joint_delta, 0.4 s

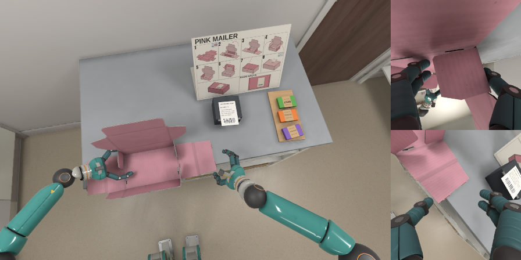R joints 50 93 -56 128 -125 40 -83, 467 -295 946, 62 24 -75, 72 -56 41, 85, tips 0 -51 145, 12 51 146, -12 51 147. L joints 66 56 -70 79 -40 38 -3, 560 103 898, 21 -83 -52, 97 10 24, 94, tips 0 56 145, 12 -55 147, -12 -55 147. Torso joints 482. Base. Camera 341 -154 1852, 30 -7 -95, -18 -98 1

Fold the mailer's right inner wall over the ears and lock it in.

R457523483485451387410500t500500500i500500500m500500501 L490498496509488476490501t500498500i500495500m500500500 B500500500
